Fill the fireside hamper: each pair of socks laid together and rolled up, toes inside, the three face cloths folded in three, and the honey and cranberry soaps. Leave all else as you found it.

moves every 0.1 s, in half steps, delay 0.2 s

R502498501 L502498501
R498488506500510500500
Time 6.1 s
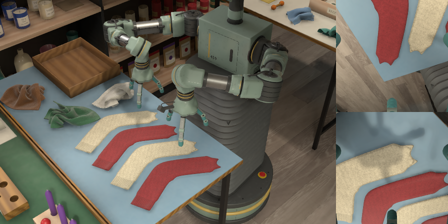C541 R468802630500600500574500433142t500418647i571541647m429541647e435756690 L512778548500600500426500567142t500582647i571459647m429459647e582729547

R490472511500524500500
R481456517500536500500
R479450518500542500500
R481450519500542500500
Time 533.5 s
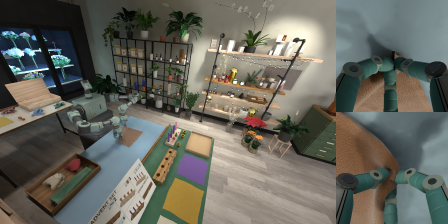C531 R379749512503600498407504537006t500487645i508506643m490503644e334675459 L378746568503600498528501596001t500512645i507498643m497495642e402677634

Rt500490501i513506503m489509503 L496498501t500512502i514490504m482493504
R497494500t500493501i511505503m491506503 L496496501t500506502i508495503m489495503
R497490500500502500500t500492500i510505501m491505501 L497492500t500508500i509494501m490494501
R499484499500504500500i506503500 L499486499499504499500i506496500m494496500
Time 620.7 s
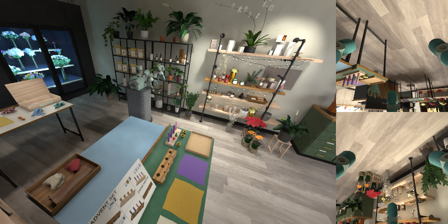C531 R454676749543589512521477595110t500437647i555532647m446532647e391651688 L486667808529587461543524587109t500563647i554469647m446469647e478637896

hold
B502501501
B505500499
B508500500
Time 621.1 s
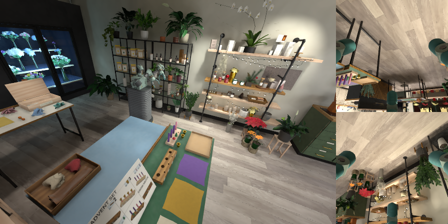C531 R458676759543589514517477596110t500437647i555532647m446532647e399651695 L488667819531587462539524589109t500563647i554469647m446469647e476637906

B511501500
B514502500
B518503500
B521503500
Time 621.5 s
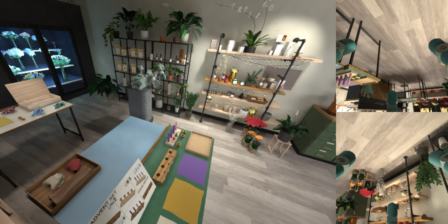C531 R460676757543589514517477596110t500437647i555532647m446532647e402651694 L490667817531588463539524589109t500563647i554469647m446469647e479637906

B524503501
B526503501
B529503501
B532503500
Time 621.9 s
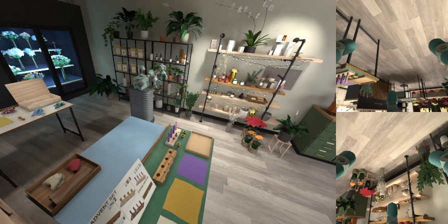C531 R469676755543589514517477596110t500437647i555532647m446532647e410651692 L498667815531587463539524589109t500563647i554469647m446469647e487637904

B535504500
B537505501
B540505501
B543505501
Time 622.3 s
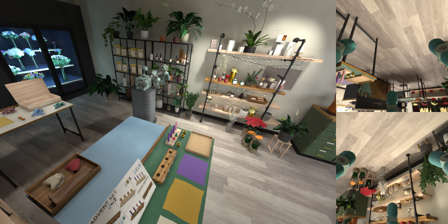C531 R481676751543589514516477596110t500437647i555532647m446532647e422651688 L510667812531587463539524589109t500563647i554469647m446469647e499637900

B545505501
B547506501
B549506501
B551506501
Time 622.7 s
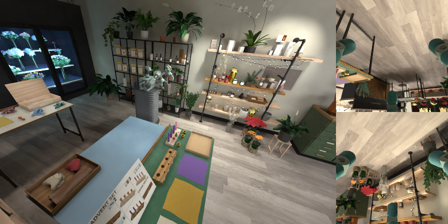C531 R498676747543589514516477596110t500437647i555532647m446532647e440651684 L527667808531587463539524589109t500563647i554469647m446469647e516637896

B553507501
B555507501
B557507501
B559507501
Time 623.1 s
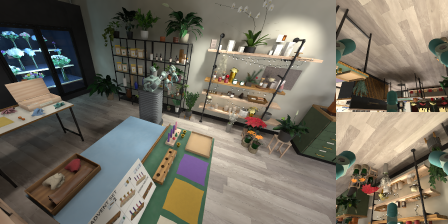C531 R516676742543589514516477596110t500437647i555532647m446532647e460651678 L545667803531587463539524589109t500563647i554469647m446469647e535637891

B560507501
B561507501
B562508501
B563508501
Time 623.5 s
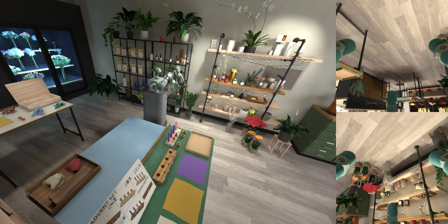C531 R542676735543589514516477596110t500437647i555532647m446532647e484651672 L571667796531587463538524589109t500563647i554469647m446469647e558637884

B563508502
B564508502
B565508501
B565508501
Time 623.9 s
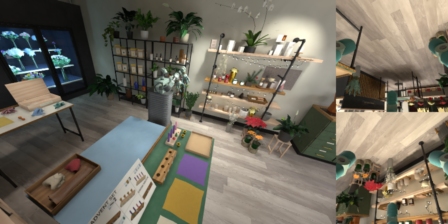C531 R567676729543589514515477596110t500437647i555532647m446532647e509651666 L596667790531588463538524589109t500563647i554469647m446469647e583637878

B565508501
B565508501
B566508501
B565508502
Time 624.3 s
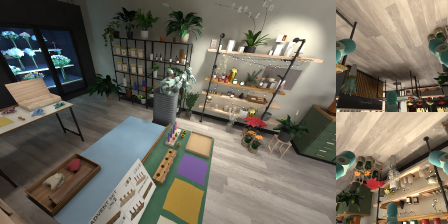C531 R593676722543589515515477596110t500437647i555532647m446532647e536651659 L622667783531588463538524589109t500563647i554469647m446469647e609637872

B564508502
B563507501
B563507501
B562507501
